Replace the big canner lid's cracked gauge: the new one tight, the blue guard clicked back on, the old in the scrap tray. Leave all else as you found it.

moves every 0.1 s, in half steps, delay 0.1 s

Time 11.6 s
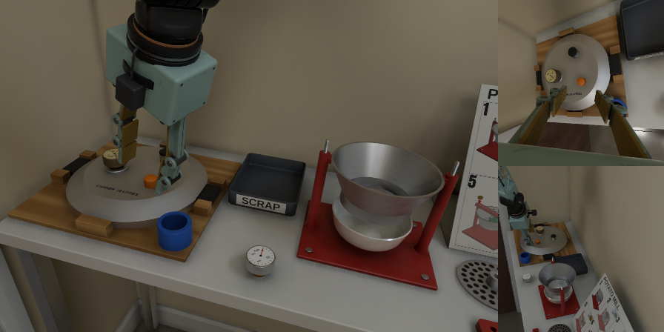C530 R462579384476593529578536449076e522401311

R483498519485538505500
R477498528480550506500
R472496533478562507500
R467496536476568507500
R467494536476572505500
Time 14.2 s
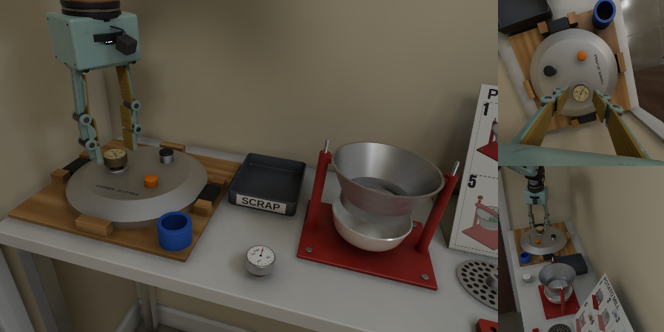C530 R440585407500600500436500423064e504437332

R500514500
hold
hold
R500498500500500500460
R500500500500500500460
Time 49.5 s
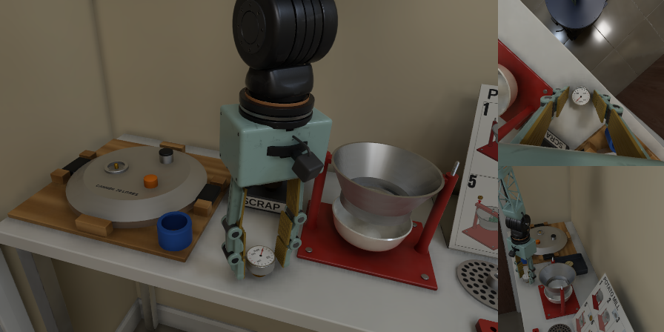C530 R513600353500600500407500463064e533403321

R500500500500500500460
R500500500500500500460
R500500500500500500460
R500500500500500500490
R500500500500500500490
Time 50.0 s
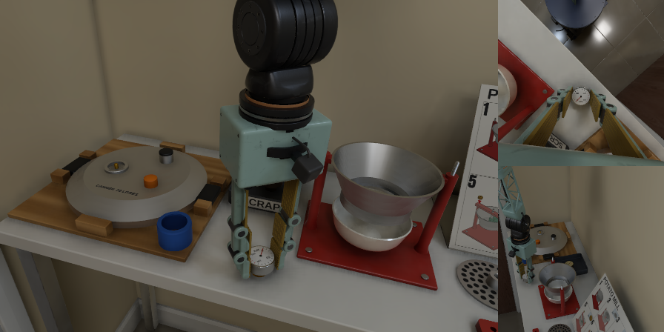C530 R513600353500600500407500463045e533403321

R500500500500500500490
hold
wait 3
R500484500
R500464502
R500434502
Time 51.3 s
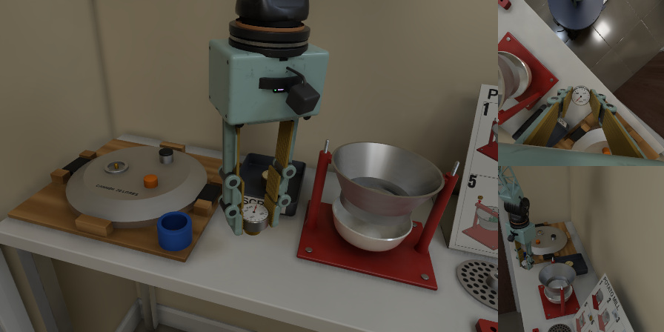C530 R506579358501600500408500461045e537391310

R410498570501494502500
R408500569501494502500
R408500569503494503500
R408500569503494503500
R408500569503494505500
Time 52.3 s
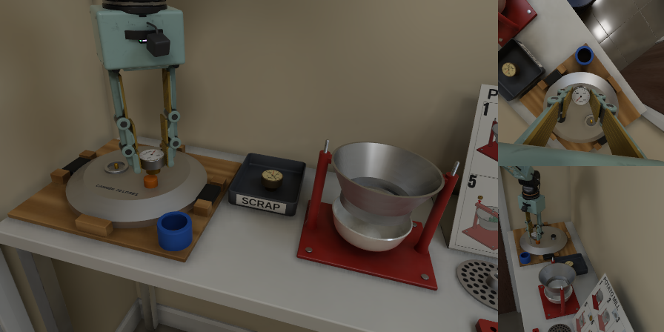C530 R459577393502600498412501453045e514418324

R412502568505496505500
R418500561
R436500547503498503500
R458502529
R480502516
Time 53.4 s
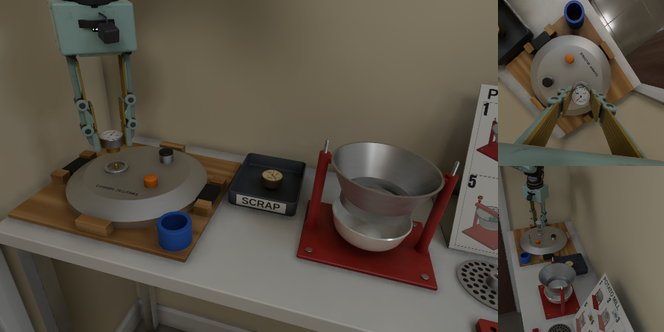C530 R440578407500600500413500451045e505433329

R500512500
R500524500
R500534500
R500534500
R500530500
R500526500
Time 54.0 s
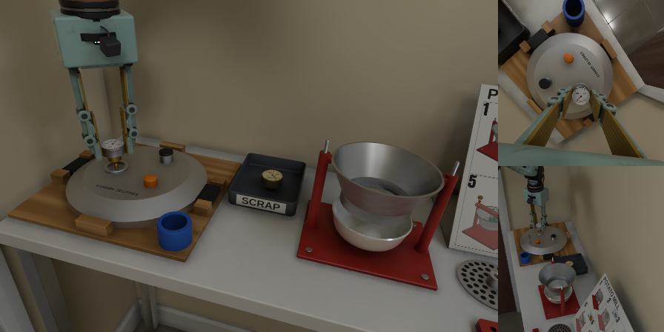C530 R440584407500600500413500451045e504437331

R500516500
R500510500
R500506500
hold
hold
R500506500500534500500
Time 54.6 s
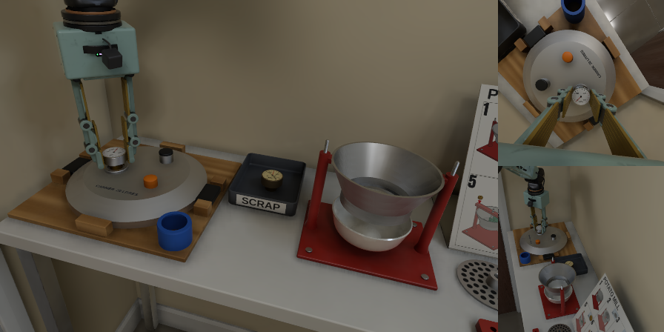C530 R440587407500600500413500451045e503438332

R500506500500566500500
R500506500500582502500
R500506500500584500500
R500506500500586500500
R500506500500586502500
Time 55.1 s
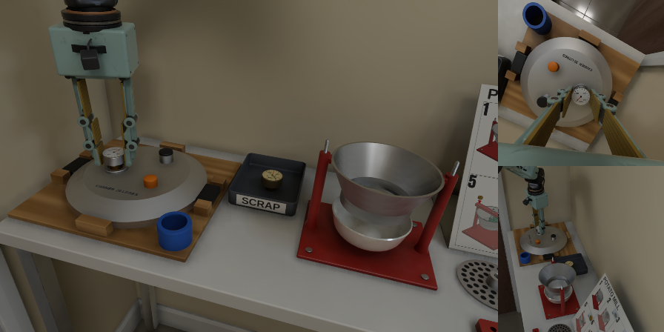C530 R440587407500600500400500509045e504438332

R500506500500584500500
R500506500500584500500
R500506500500584500500
R500506500500584500500
R500506500500584500500
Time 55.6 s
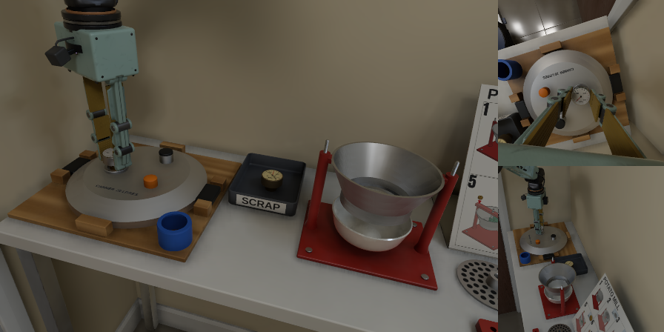C530 R440587407500600500433500575045e504438332

R500504500500584500500
R500504500500584500500
R500504500500584500500
R500504500500586500500
R500504500500586500500
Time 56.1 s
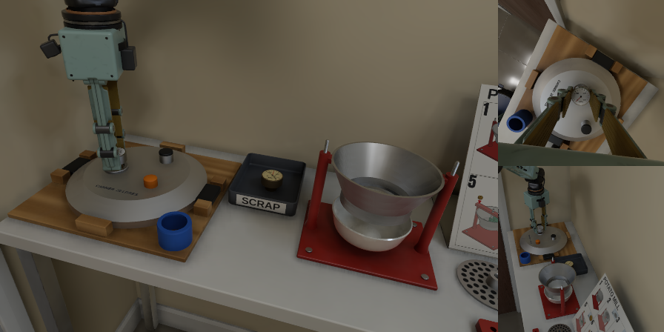C530 R440587407500600500502500600045e504438332

R500504500500584500500
R500504500500584500500
R500504500500584500500
R500504500500584500500
R500504500500586500500
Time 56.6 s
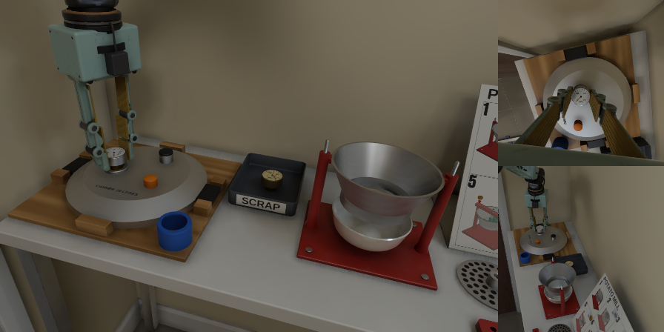C530 R440587407500600500570500571045e504438332

R500504500500586500500
R500504500500584500500
R500504500500584500500
R500504500500584500500
R500504500500584500500
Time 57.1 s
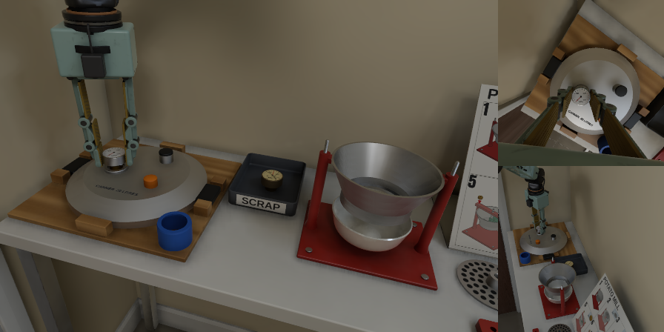C530 R440587407500600500600500503045e504438332

R498504500500584500500
R498504500500584500500
R498504500500584500500
R500504500500584500500
R500504500500586500500
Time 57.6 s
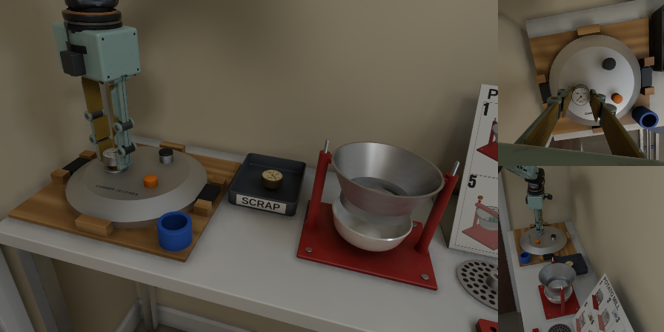C530 R440587407500600500575500434045e504438332

R498504500500584500500
R498504500500584500500
R498504500500584500500
R498504500500584500500
R498504500500584500500
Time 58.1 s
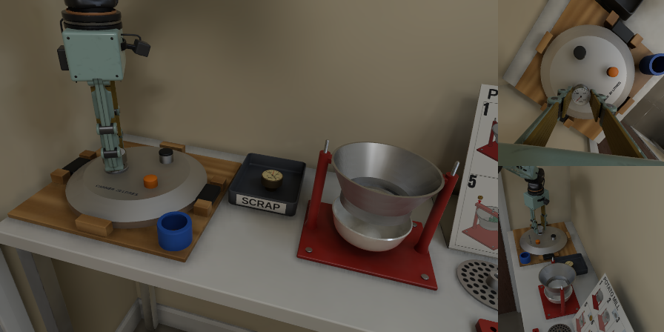C530 R440587407500600500510500401045e503438332

R498504500500586502500
R498504500500586502500
R498504500500582500500
R498504500500556500500
R498504500500526500500
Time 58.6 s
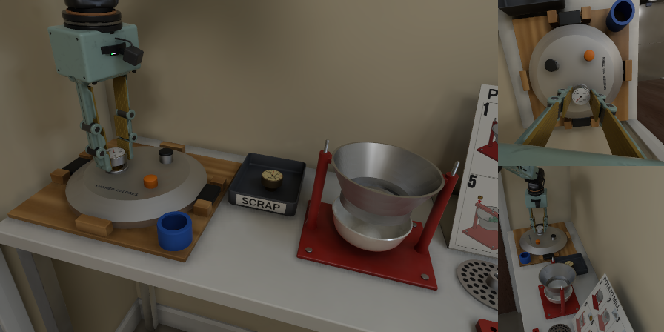C530 R440587407500600500441500419045e504438332

hold
hold
R500504500500500500513
hold
hold
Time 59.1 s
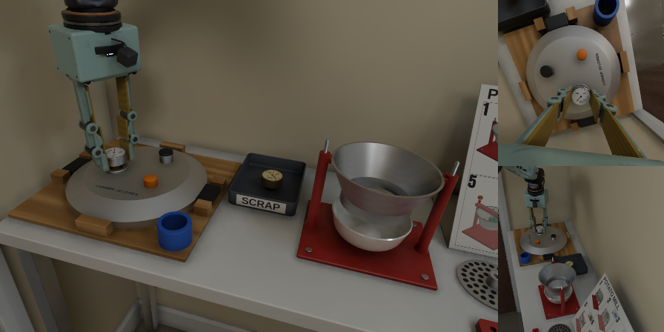C530 R440588407500600500436500423050e503438332

hold
R498498501500498500500
R498498501500472500500
R500500500500440500500
R502500499500422500500
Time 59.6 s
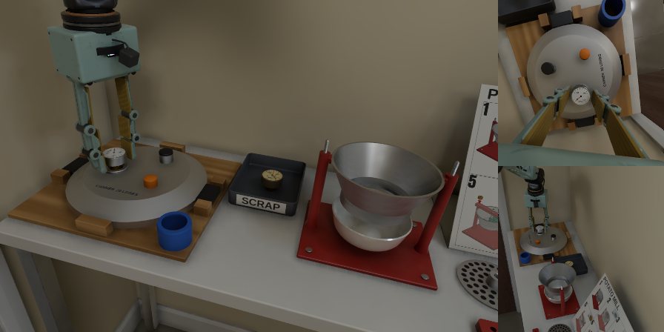C530 R440588407500600500453500412058e503438332

R500500500500416500500
R500500500500416500500
R500500500500416500500
R500500500500418500500
R500500500500418500500
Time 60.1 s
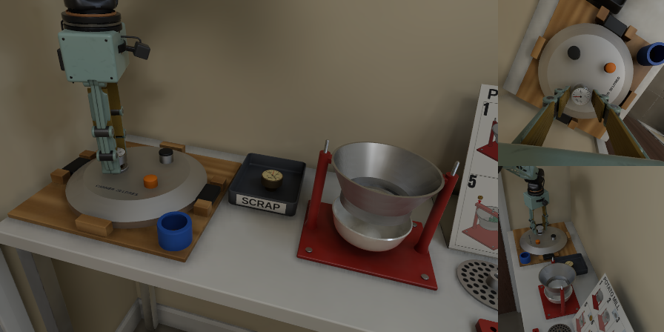C530 R440588407500600500527500404058e503438332

R500500500500418500500
R500498500500416500500
R500500500500416500500
R500500500500418500500
R500500500500418500500
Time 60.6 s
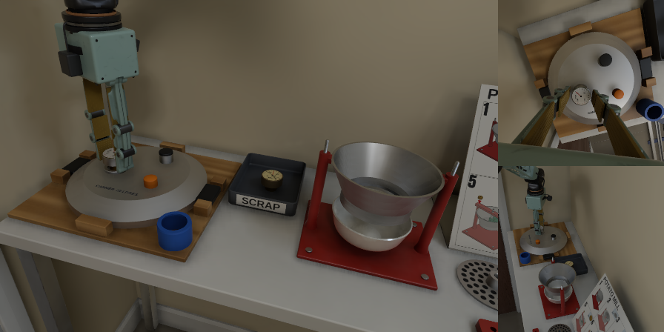C530 R440588407500600500585500448058e504438332

R500500500500418500500
R500500500500416500500
R500500500500416500500
R500500500500418500500
R500500500500418500500
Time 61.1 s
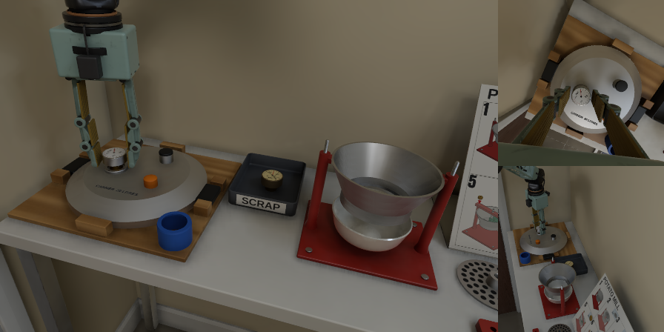C530 R440588407500600500598500521058e504438332

R500500500500418500500
R500500500500416500500
R500500500500416500500
R500500500500418498500
R500500500500418500500
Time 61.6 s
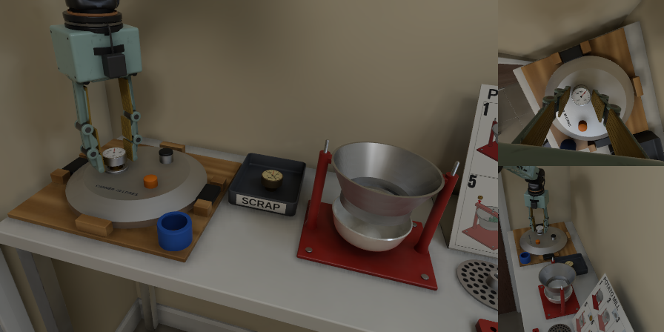C530 R440588407500600500557500582058e504438332

R500500500500416500500
R500500502500416500500
R498500500502418500500
R500500500500418500500
R502498500500418500500
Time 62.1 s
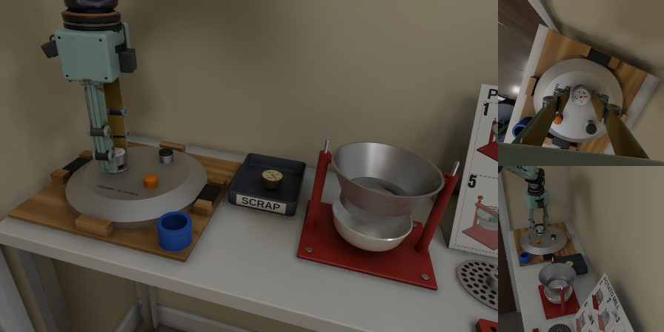C530 R440588407500600500485500599058e503438332

R500500502500418500500
R500500498500418500500
R500500500500416500500
R500500500500416500500
R500500500500416500500
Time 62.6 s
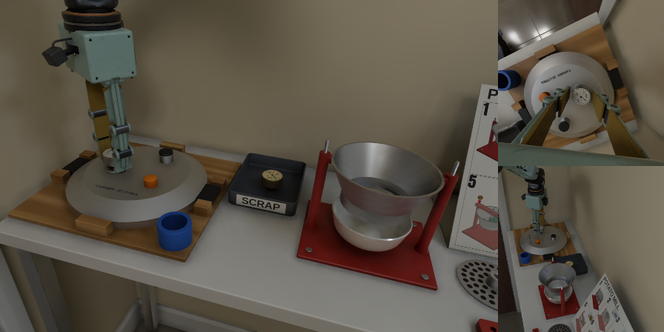C530 R440588407500600500422500562058e503438332

R500500500500418500500
R500500500500418500500
R500500500500418500500
R500500500500418500500
R500500500500416500500
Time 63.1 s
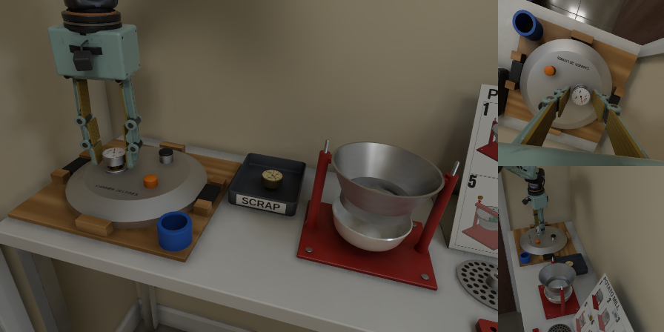C530 R440588407500600500400500492058e503438332

R500498500500416500460
R500500500500438500460
R500500500500472500460
hold
R500500500500500500460
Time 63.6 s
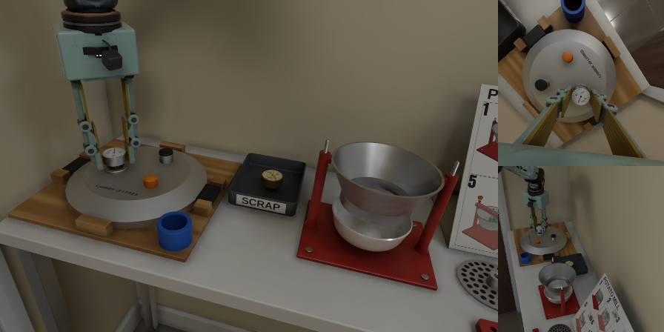C530 R440588407500600500413500451045e503438332

R500500500500500502490
R500500500500500500490
R500500500500522500490
R500500500500554502500
R500500500500576500500
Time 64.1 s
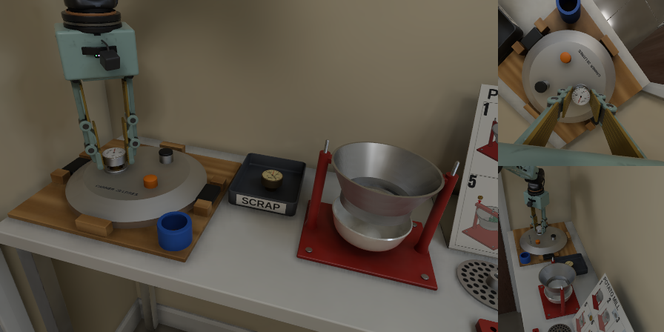C530 R440588407500600500406500466045e503438332

R500500500500582500500
R500500500500584500500
R500500500500584500500
R500500500500584500500
R500500500500582500500
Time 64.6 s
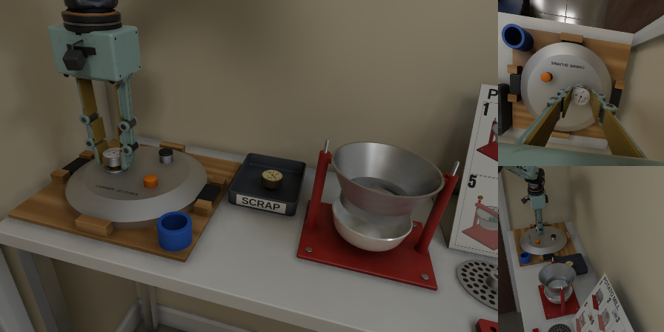C530 R440588407500600500408500540045e503438332

R500500500500582500500
R500500500500584500500
R500500500500584500500
R500500500500584500500
R500500500500582500500
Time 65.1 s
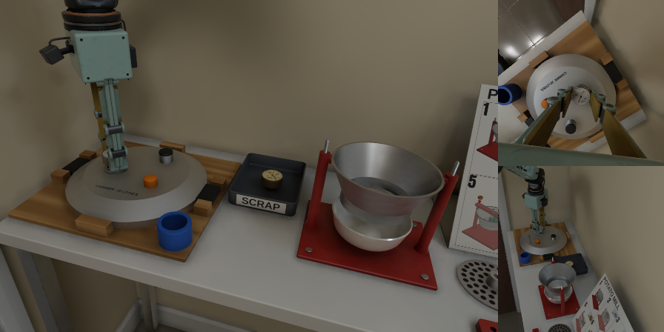C530 R440588407500600500461500592045e503438332

R500500500500582500500
R500500500500584500500
R500500500500584500500
R500500500500582500500
R500500500500582500500
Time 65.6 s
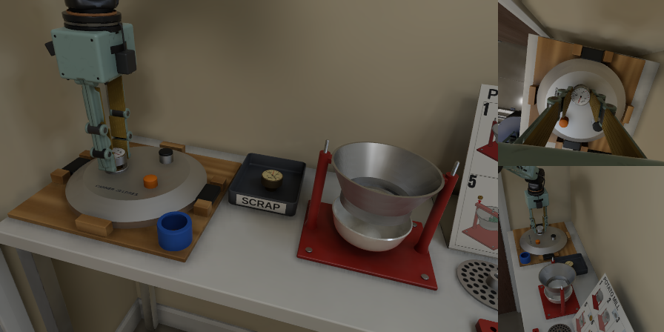C530 R440588407500600500534500594045e504438332

R500500500500584500500
R500500500500584500500
R500500500500582500500
R500500500500582500500
R500500500500584500500
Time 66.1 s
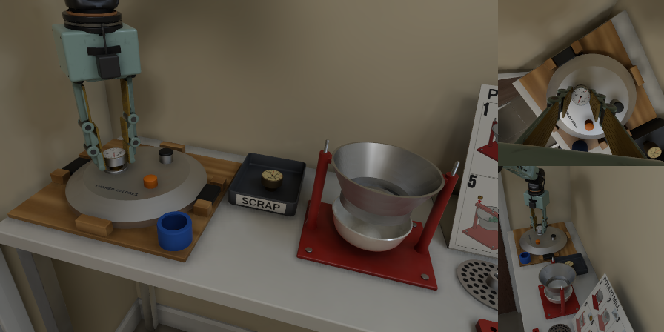C530 R440588407500600500589500545045e504438332

R500500500500584500500
R500500500500584500500
R500500500500582500500
R500500500500582500500
R500500500500582500500
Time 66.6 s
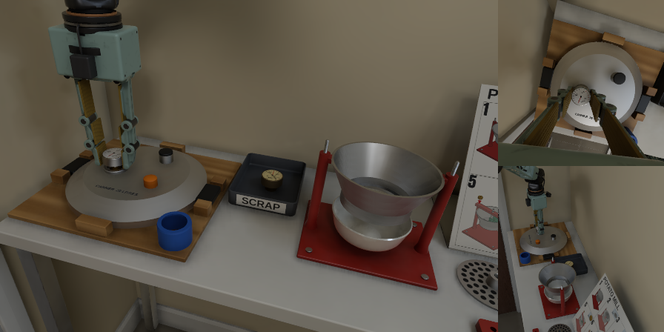C530 R440588407500600500596500472045e504438332

R500500500500584500500
R500500500500584500500
R500500500500584500500
R500500500500584500500
R500500500500584500500
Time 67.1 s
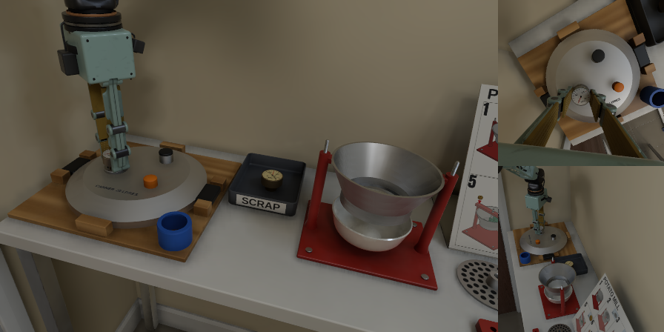C530 R440588407500600500550500414045e503438332

R500500500500582500500
R500500500500582500500
R500500500500582500500
R500500500500584500500
R500500500500584500500
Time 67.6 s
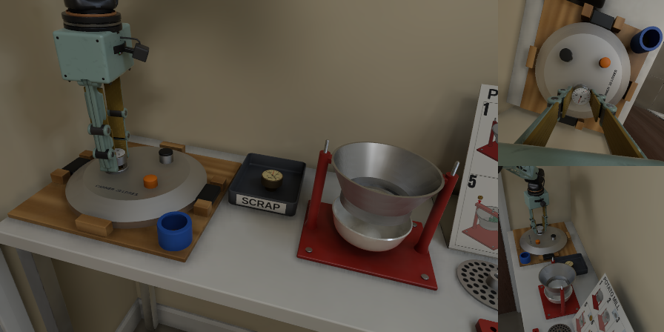C530 R440588407500600500478500402045e503438332

R500500500500584500500
R500500500500568500500
R500500500500536500500
hold
hold
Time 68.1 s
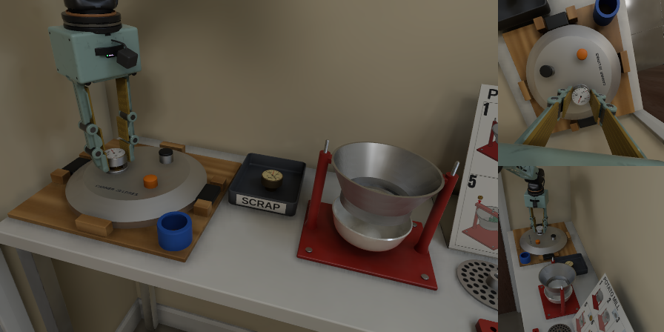C530 R440588407500600500436500423045e503438332

R500500500500500500513
hold
hold
hold
R500500500500496500500
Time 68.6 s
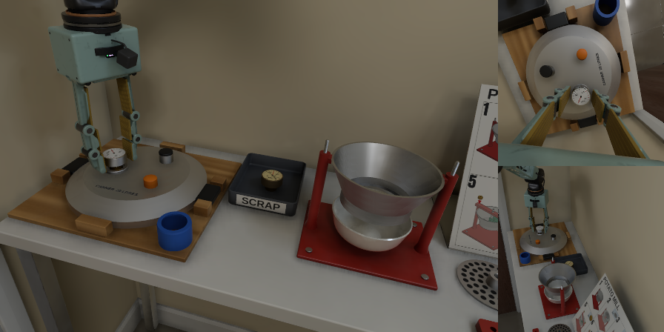C530 R440588407500600500436500423058e503438332

R500500500500470500500
R500500500500438500500
R500500500500420500500
R500500500500416500500
R500500500500416500500
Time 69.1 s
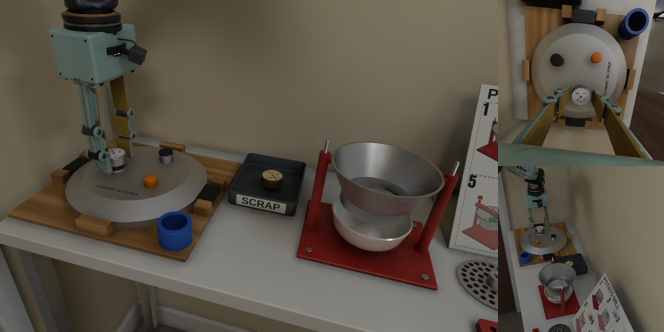C530 R440588407500600500483500401058e503438332

R500500500500416500500
R500500500500418500500
R500500500500418500500
R500500500500418500500
R500500500500416500500
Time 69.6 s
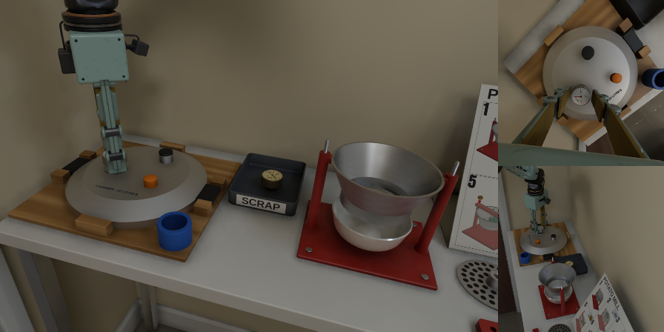C530 R440588407500600500555500416058e503438332

R500500500500416500500
R500498500500418500500
R500498500500418500500
R500500500500418500500
R500502500500416500500
